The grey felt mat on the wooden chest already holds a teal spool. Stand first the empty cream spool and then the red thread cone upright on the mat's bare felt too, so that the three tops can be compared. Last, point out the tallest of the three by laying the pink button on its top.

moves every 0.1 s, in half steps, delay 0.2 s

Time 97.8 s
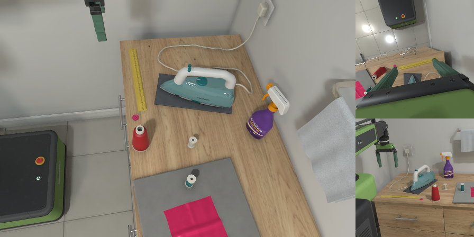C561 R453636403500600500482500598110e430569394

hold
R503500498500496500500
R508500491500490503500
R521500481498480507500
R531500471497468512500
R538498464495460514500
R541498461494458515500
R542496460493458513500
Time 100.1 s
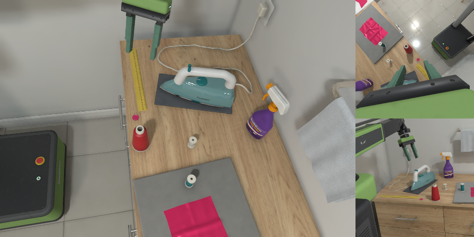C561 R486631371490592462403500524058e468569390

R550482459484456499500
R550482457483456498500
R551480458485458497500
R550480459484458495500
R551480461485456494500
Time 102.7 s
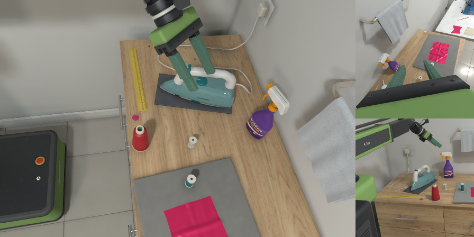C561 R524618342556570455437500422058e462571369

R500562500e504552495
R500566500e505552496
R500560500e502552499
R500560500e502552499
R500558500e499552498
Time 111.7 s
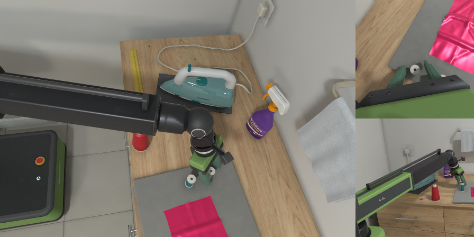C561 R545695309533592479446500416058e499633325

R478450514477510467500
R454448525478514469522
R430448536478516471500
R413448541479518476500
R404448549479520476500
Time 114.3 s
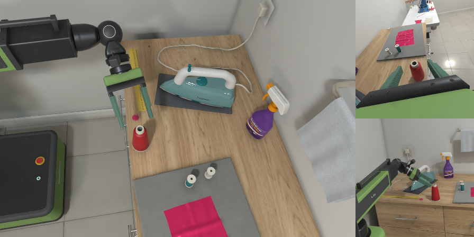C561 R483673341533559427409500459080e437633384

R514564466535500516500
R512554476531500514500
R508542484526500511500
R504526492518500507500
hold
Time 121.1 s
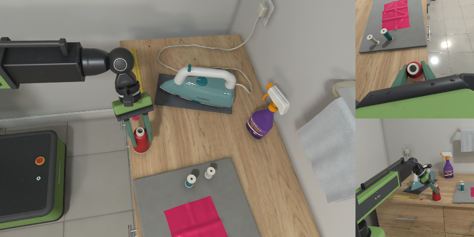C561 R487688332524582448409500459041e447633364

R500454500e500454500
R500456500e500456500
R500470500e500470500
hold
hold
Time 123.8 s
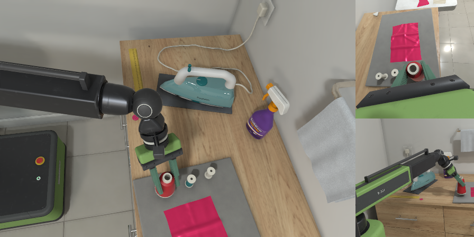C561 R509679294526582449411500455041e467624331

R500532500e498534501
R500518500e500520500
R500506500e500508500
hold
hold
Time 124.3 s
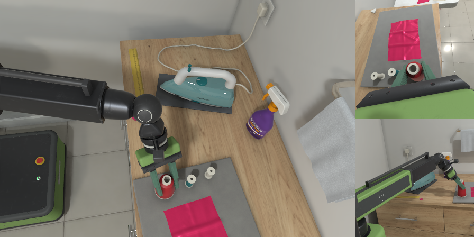C561 R509685294526582449411500455041e467630331

R500500500500500500539
hold
hold
hold
hold
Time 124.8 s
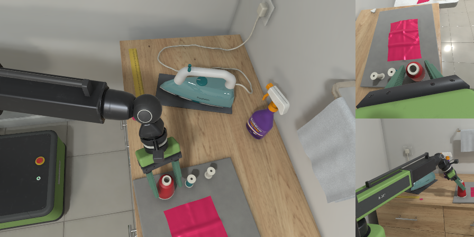C561 R509685294526582449411500455070e467630331

hold
R500502503
R496504508503500500500
R490508523504502502500
R478514547512502506500
R466522574517504509465
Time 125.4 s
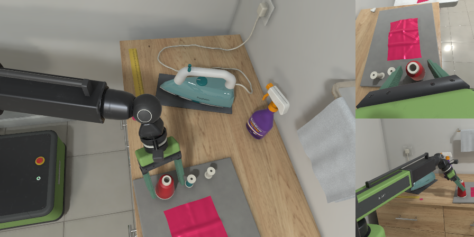C561 R509686295526582449411500455080e467630331

R456528594521506511500
R452532608524506512500
R448530613527506512500
R446528614528506514500
R446524614528506514500
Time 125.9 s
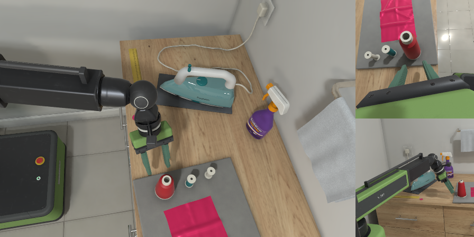C561 R500691314518590461409500458045e464630339

R448522616530506512500
R448518616530506512500
R448514616530506512500
R449512615530506512500
R450508609529506511500
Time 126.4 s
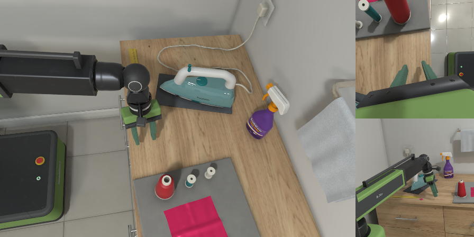C561 R489696337509597479407500462045e458630351

R459506592523504510500
R470502569518504507500
R482500542511502504500
R490500520507502502500
hold
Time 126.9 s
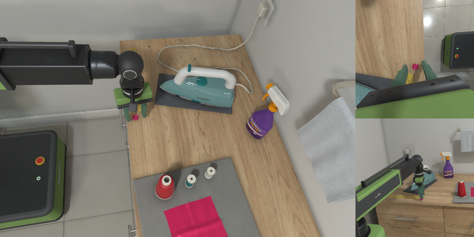C561 R479697361501600498406500466045e454630359

hold
hold
R501504502
R500518500e500518500
R500530500e500530500
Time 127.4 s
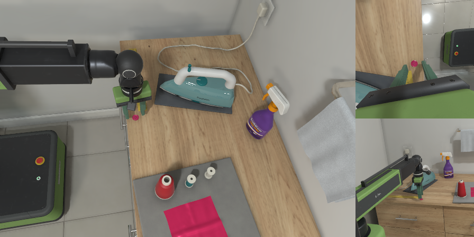C561 R478697362500600500406500467045e453630360

R500536500e500536500
R500524500e500524500
hold
hold
hold
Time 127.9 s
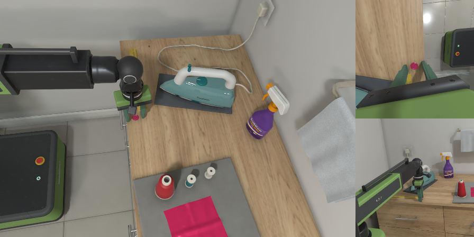C561 R478703362500600500406500467045e453636360

R500500500500500500460
R500500500500500500460
R500500500500500500460
hold
hold
hold
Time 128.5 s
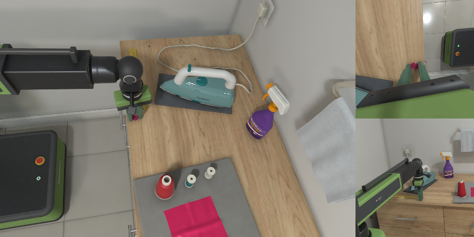C561 R478703362500600500406500467023e453636360

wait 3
R500490500e502492499
R500476500e502476499
R500460500e502460499
R500444500e503452500
R500434500e503448500
R500432500e503446500
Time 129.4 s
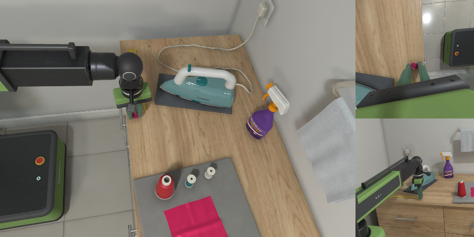C561 R478698362500600500406500467023e453632360

R501434502e503448500
R501434502e503448500
R500434500e502448499
R500434500e502448499
R502434499e502448499
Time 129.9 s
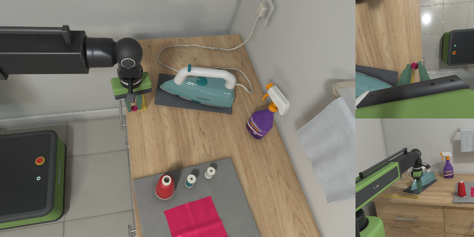C561 R478687362500600500406500467023e453620360

R502436499e502448499
R500442500e500448500
R500456500e500456500
hold
hold
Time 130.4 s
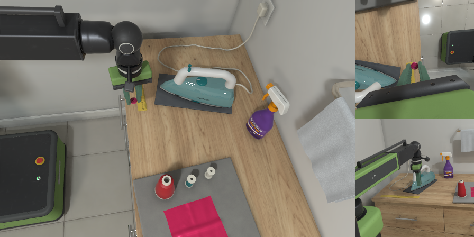C561 R478673362500600500406500467023e453608360

hold
hold
hold
R504500492
R508500481496498498500
R520500454490496497500
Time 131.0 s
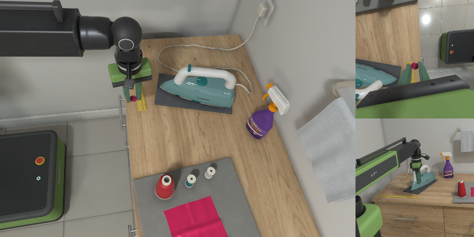C561 R478672362500600500406500467023e453605360

R529498430485496494500
R539496407481494492500
R545494395478494491500
R550492388476492491500
R551490385476494491500
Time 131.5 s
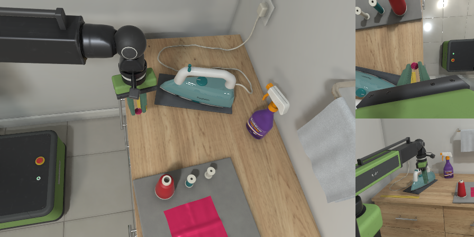C561 R484671348504600491407500464023e456605354

R551488385477494490500
R549484387476494488500
R550482388476492488500
R548480392477492490500
R541482408481494492500
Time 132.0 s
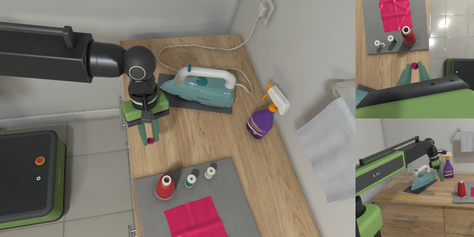C561 R494669325511596476409500460023e462605342

R530486431484496492500
R518490458
R510494480495498496500
hold
hold
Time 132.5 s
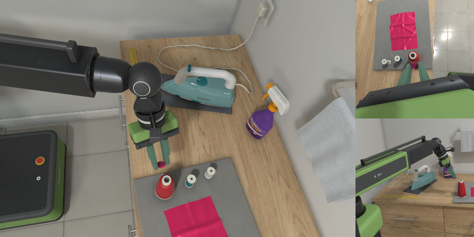C561 R503666306518591463410500456023e466605333

hold
R502500496503500500500
R504504492505500504500
R509510483509500505500
R515514473516500508500
R517518469520500510500
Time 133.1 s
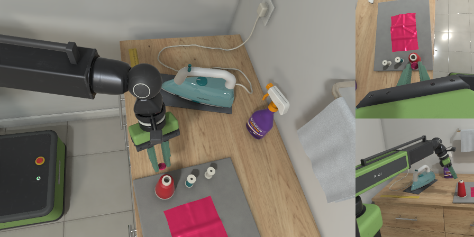C561 R503666305518592464411500455023e466605331

R517516469521500511500
R513516477520500510500
R509512486520500510500
R504510495520500510500
R502508499520500510500
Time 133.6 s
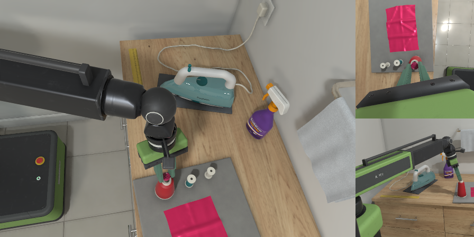C561 R507669299511597477411500455023e474605318

R500506500520500510500
R500504500520500510500
R500502500517500509500
R500502500515500506500
R500502500509500505500
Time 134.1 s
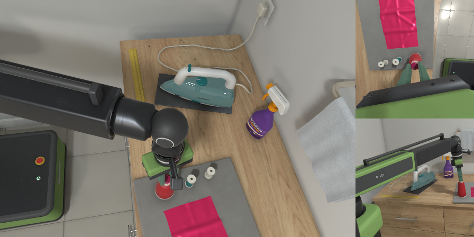C561 R507671298504600491411500455023e480605308

R500500500505500504540
R500500500501500502540
R501500502500500500540
R501500502500500500532
hold
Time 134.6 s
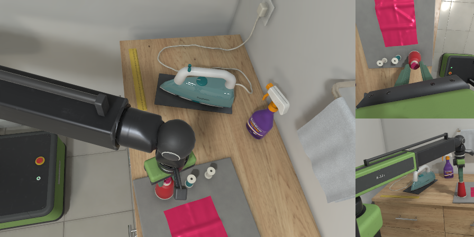C561 R507672298500600500411500455038e483605304

R500500500
hold
hold
R500494500
R500482500e498482501
R500464500e498466501
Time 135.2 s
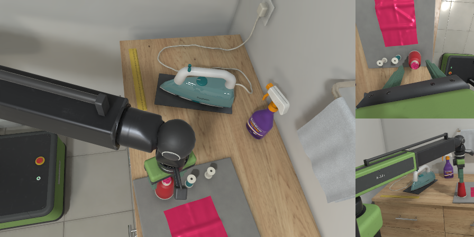C561 R507672298500600500411500455070e483605304

R500448500e498454501
R500436500e498448501
R500434500e498446501
R500434500e498448501
R500440500e498448501
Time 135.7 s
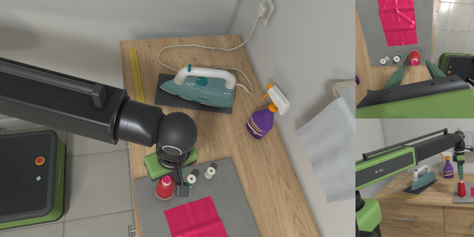C561 R507665298500600500411500455070e483597304

R500452500e498452501
hold
hold
hold
hold
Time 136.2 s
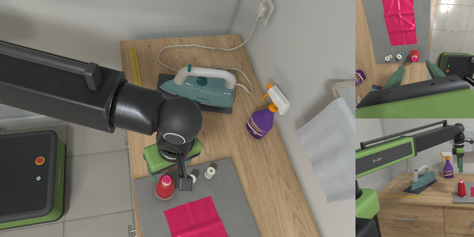C561 R507653298500600500411500455070e483586304

hold
hold
hold
hold
hold
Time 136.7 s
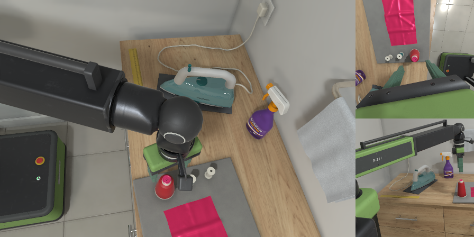C561 R507653298500600500411500455070e483586304

hold
hold
hold
hold
hold
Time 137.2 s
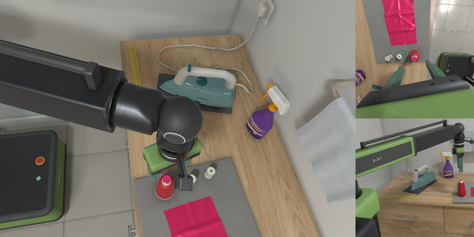C561 R507653298500600500411500455070e483586304

done
